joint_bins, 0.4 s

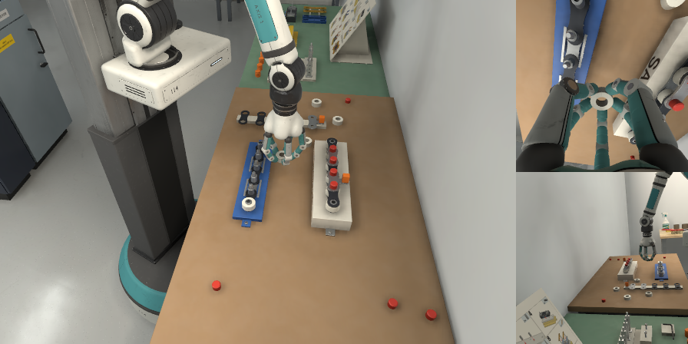R joints -6 27 130 0 23 17, 448 41 950, 0 0 -100, 98 -19 0, 30, tips 0 -23 146, 22 -7 146, 14 18 146, -13 19 146, -22 -7 146. Torso joints 793. Base. Camera 805 -648 1620, -39 61 -69, 85 53 0

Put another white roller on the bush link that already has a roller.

171 125 144 126 115 74 24 128 128 128 128 128 128 128 128 128 128 128 128 128 128 128 128 128 128 128
